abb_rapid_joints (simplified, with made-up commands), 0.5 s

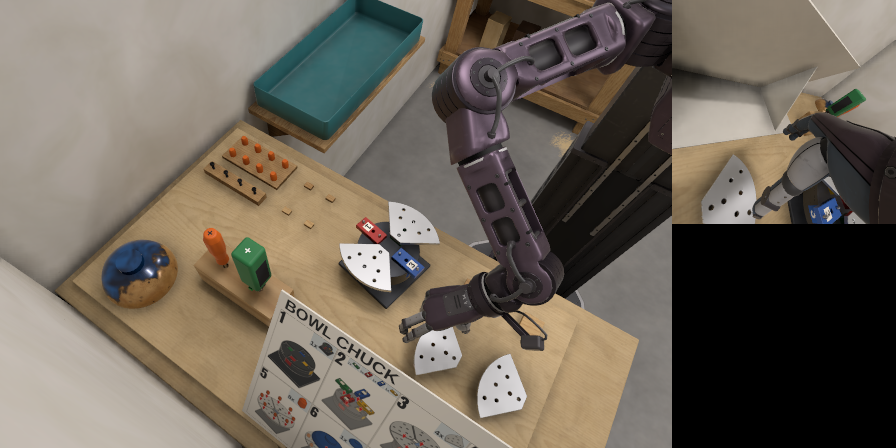R joints 90 36 -118 97 52 -81 124, 545 -202 149, 1 0 -100, 63 -78 1, 81, tips 12 -11 103, 20 89 104, 5 90 105, -9 34 56, -18 33 49. Torso joints 798. Base. Camera 821 -228 854, -43 -28 -86, -56 83 2
MoveAbsJ [90.5,35.8,-117.8,96.7,51.9,-80.7,124.2], v10, fine, tool0;
g_MoveTo 80.6;
Set_thumb [12.4,-10.9,103.1];
Set_index [20.0,89.0,104.2];
Set_middle [5.5,89.7,105.3];
Set_ring [-8.7,33.8,55.5];
Set_little [-18.4,33.4,49.4];
Set_torso [798.0];
Set_base [0.0,0.0,0.0];

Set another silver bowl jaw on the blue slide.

MoveAbsJ [90.8,23.6,-127.3,85.6,67.6,-82.3,144.4], v100, fine, tool0;
Set_index [19.9,89.1,104.1];
Set_middle [5.5,89.1,105.3];
Set_ring [-8.7,33.8,55.6];
Set_little [-17.7,33.2,48.8];
Set_base [-0.1,0.0,0.0];
